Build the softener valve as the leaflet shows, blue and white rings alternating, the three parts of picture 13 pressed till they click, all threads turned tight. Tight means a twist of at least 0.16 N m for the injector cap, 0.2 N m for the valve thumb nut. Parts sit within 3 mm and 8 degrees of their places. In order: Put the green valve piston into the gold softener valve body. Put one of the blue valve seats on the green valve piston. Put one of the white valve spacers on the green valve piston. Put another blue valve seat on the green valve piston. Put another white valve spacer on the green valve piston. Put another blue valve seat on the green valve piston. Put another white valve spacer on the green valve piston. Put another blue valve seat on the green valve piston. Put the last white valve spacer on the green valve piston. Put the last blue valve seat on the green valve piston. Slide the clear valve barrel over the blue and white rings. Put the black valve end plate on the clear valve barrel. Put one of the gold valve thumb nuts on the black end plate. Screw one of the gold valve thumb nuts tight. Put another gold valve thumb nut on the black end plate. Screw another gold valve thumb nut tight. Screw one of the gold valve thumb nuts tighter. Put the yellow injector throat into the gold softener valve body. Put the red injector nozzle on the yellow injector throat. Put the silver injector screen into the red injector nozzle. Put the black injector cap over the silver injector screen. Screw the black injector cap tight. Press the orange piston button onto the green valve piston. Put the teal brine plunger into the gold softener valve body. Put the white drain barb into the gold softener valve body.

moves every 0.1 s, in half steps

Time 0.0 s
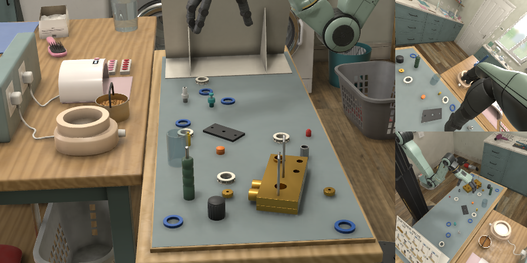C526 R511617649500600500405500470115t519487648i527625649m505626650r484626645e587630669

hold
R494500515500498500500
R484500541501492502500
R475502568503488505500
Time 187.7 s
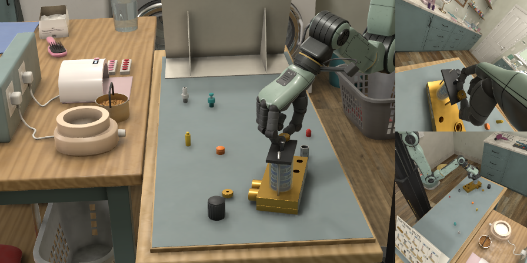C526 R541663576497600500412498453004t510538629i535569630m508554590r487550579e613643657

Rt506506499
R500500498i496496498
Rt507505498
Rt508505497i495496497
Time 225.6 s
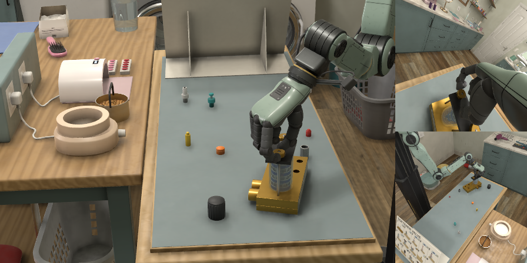C526 R536663557499600502411500454003t510540629i536569631m508554584r486550575e604638641

Rt506505498i495495497
Rt507505497
Rt508505497i494495496
Rt509505497i494495496
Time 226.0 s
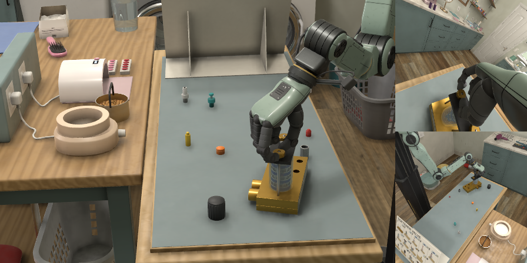C526 R536663557499600502411500454005t512538629i533571631m508554584r486550575e604638641

Rt510506497i494495496
Rt509506497i495494497
Rt508506497
Rt503499499i497499499
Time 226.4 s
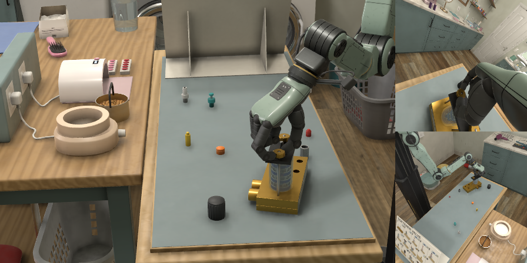C526 R536663557499600502411500454009t522536629i525574631m508554584r486550575e604638641

Rt502498499i499502499
Rt501497499i500504499
Rt499498500i502503500
Rt494500500i507501500
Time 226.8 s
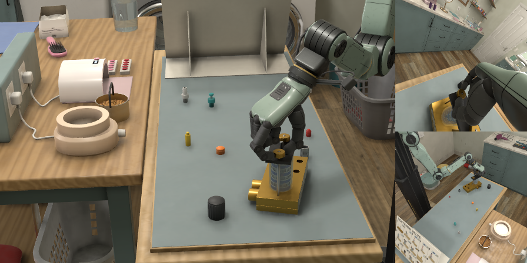C526 R536663557499600502411500454014t523533629i524578631m508554584r486550575e604638641

Rt488502500i511497500
Rt487503500i512495500
Rt491504500i507494500
Rt498506499i501494499
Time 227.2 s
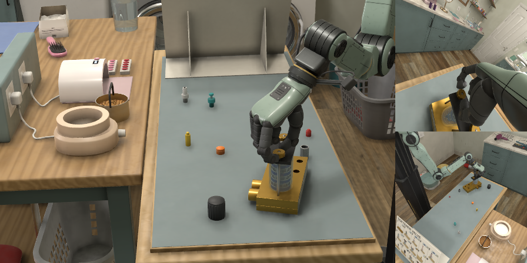C526 R536663557499600502411500454010t510535629i537574631m508554584r486550575e604638641

Rt504509499i496492498
Rt506509498i495492497
Rt506506499i496494498
Rt507505499i496495498
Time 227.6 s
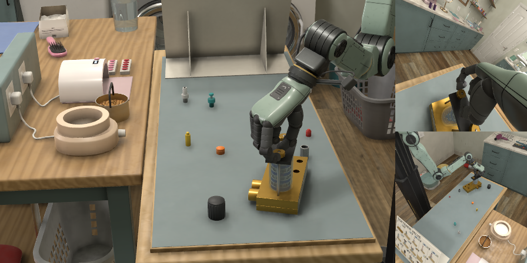C526 R536663557499600502411500454002t510540629i536569631m508554584r486550575e604638641

Rt507504498i495495497
Rt508504498i494495497
Rt508504497i494495497
Rt509505497i494495497
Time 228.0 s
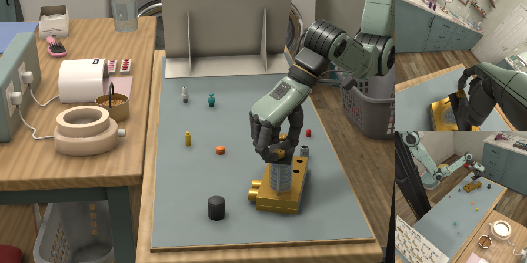C526 R536663557499600502411500454006t515537630i531572632m508554584r486550575e604638641

Rt509506497i495495497
Rt508506497i496494497
Rt507507497
Rt503499499i499500499
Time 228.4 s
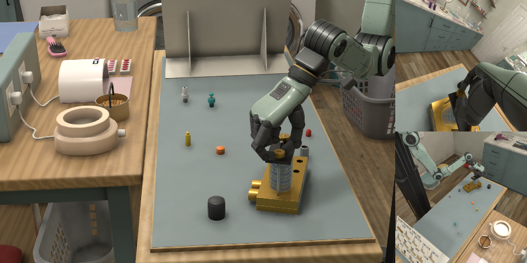C526 R536663557499600502411500454009t522536630i524574632m508554584r486550575e604638641

Rt501498499i499504499
Rt500498499i500504499
Rt496499500i504502500
Rt491500500i510499500
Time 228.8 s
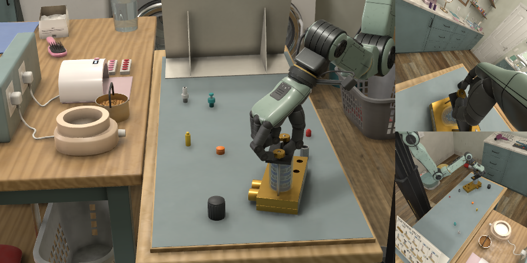C526 R536663557499600502411500454014t522533629i525578631m508554584r486550575e604638641

Rt487502500i513496500
Rt489504500i510495500
Rt495505500i503494500
Rt502508499i498492499
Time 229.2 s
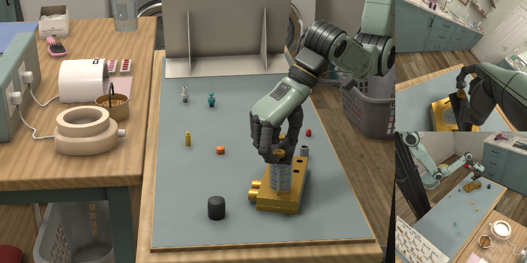C526 R536663557499600502411500454009t509536629i538574631m508554584r486550575e604638641

Rt506509498i495491497
Rt506507498i495493497
Rt506505498
Rt507505498i495495497
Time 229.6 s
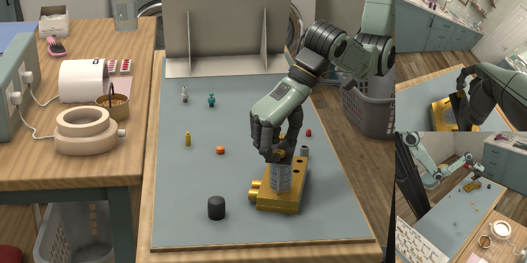C526 R536663557499600502411500454003t511540629i536570631m508554584r486550575e604638641

Rt508504498i495495497
Rt508505498i494495497
Rt508505497i494495497
Rt508506497i494495497
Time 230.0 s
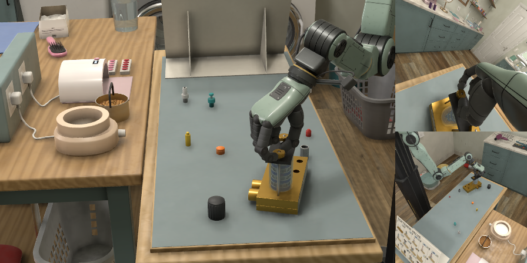C526 R536663557499600502411500454007t516537630i530573632m508554584r486550575e604638641

Rt508506497
Rt507506497i497493497
Rt503499499i498500499
Rt502498499i499503499
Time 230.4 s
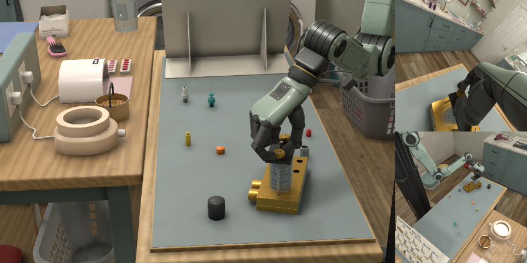C526 R536663557499600502411500454009t522536630i524574632m508554584r486550575e604638641

Rt501497499i500504499
Rt498498500i502503500
Rt492500500i507500500
Rt488502500i512497500
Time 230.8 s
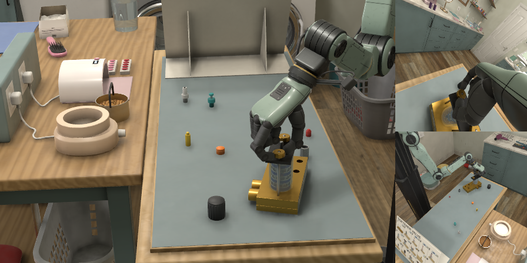C526 R536663557499600502411500454014t520533629i527578631m508554584r486550575e604638641

Rt488504500i512495500
Rt493505500i506495500
Rt499507499i500493499
Rt504509498i495491497
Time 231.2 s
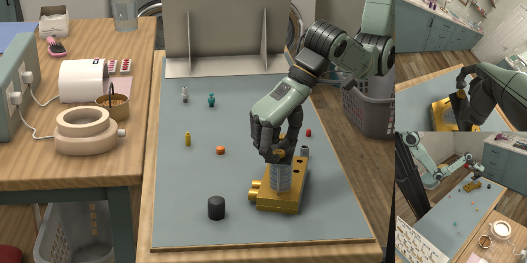C526 R536663557499600502411500454005t509538629i538571631m508554584r486550575e604638641

Rt506509498i495491497
Rt506506499i495494498
Rt507505498
Rt508504498i495495497
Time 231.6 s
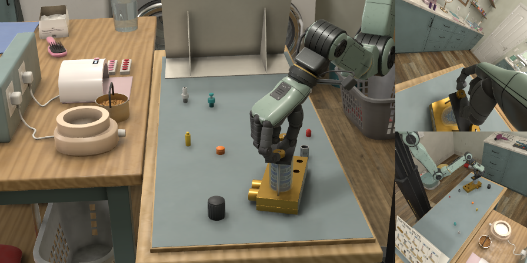C526 R536663557499600502411500454003t511540629i535570632m508554584r486550575e604638641

Rt509504497i495495496
R500502500t509505497i494495496
Rt509506497i494495497
Rt509506497i495494497
